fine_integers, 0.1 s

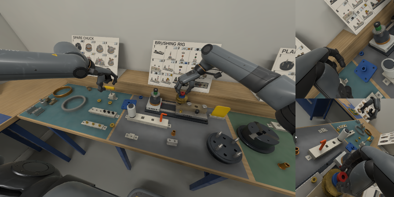R 636 -61 1030, 0 0 -100, -27 96 0, 25, tips 17 25 124, 25 67 125, 6 65 125, -13 40 67. L 501 340 1087, 0 1 -100, -98 18 0, 29, tips 17 -15 108, 27 -77 109, 6 -44 75, -13 -40 67. Base. Head 15 42. Camera 132 23 1400, 72 19 -67, 26 -97 0
63595,-6138,103030,4235,-31105,-48,2466,1673,2482,12362,2534,6698,12451,560,6499,12487,-1310,4022,6677,50066,33999,108716,-20110,24067,95,2926,1715,-1475,10790,2678,-7749,10922,560,-4352,7454,-1311,-4032,6689,0,0,0,2619,7338

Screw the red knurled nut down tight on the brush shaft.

63534,-6259,103012,1231,-31293,103,1983,1673,2882,12262,2534,6498,12451,560,6399,12386,-1310,4022,6577,49966,33902,108793,-20106,24068,91,2979,1722,-1469,10789,2627,-7818,10920,560,-4370,7423,-1313,-4031,6699,1,2,1,2621,7339
